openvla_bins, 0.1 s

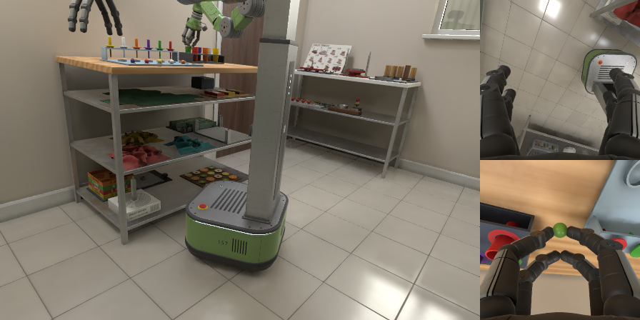R -298 -673 1765, -36 81 47, -51 26 -82, 14, tips 18 -14 147, 18 16 147, -18 7 144, -18 -7 144. L -413 -379 879, -7 94 35, 29 -31 90, 126, tips 18 74 147, 18 -74 147, -18 -74 147, -18 74 147. Base. Camera 962, 7 -94 -34

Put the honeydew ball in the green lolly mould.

124 118 144 128 128 128 0 128 128 128 128 128 128 128 128 128 128 128 128 128 128 128 128 128 128 255 128 128 128 128 128 128 128 128 128 128 128 128 128 128 128
